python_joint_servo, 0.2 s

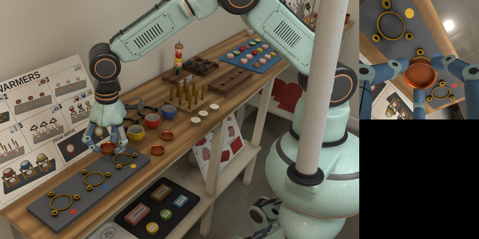R joints -50 41 80 -6 55 -67, 365 454 126, -1 0 -100, -51 86 1, 41, tips 0 -24 146, 23 13 146, -30 17 146. Torso joints 284. Base. Camera -247 945 737, 51 -66 -55, -77 -64 6
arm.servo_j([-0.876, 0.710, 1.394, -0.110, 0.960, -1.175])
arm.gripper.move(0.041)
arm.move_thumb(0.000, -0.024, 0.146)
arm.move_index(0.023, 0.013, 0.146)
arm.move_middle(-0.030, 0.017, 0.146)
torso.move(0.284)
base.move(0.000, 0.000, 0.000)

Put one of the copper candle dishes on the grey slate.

arm.servo_j([-0.877, 0.708, 1.397, -0.109, 0.959, -1.174])
arm.gripper.move(0.026)
arm.move_thumb(0.000, -0.015, 0.142)
arm.move_index(0.011, 0.006, 0.141)
arm.move_middle(-0.018, 0.011, 0.142)
base.move(0.017, 0.030, 0.026)
